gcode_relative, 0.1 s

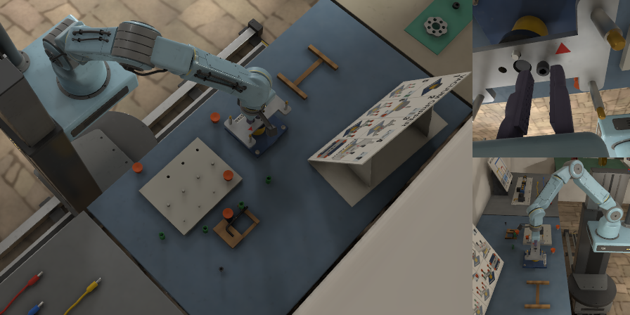R 289 -497 917, 0 1 -100, -100 -2 0, 19. Base. Camera -267 -945 2387, 28 25 -93, 70 -72 2

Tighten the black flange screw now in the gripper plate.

G91 G1 X0.0 Y-0.3 Z-2.7 A0.0 B0.0 C2.6 S18.7
